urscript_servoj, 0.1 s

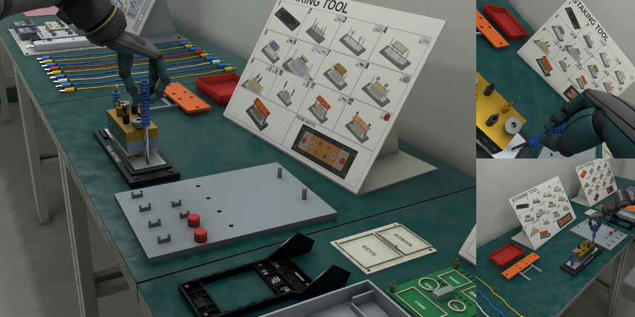R joints 88 83 95 138 -112 66 58, 434 -30 142, -1 0 -100, 100 -1 -1, 6, tips 12 30 104, 17 46 105, 3 51 105. Torso joints 579. Base. Camera 176 -869 434, 42 81 -42, 89 -46 1
servoj([1.5335, 1.4427, 1.6561, 2.4005, -1.9527, 1.1522, 1.0065])
rq_move(235)
set_thumb([0.012, 0.030, 0.104])
set_index([0.017, 0.046, 0.105])
set_middle([0.003, 0.051, 0.105])
set_torso([0.579])
set_base([0.000, 0.000, 0.0000])

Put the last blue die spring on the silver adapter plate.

servoj([1.5233, 1.4904, 1.5157, 2.4081, -2.1075, 1.1079, 1.0515])
rq_move(255)
set_thumb([0.012, 0.039, 0.102])
set_index([0.017, 0.045, 0.104])
set_middle([0.004, 0.045, 0.102])
set_base([0.000, 0.000, -0.0001])
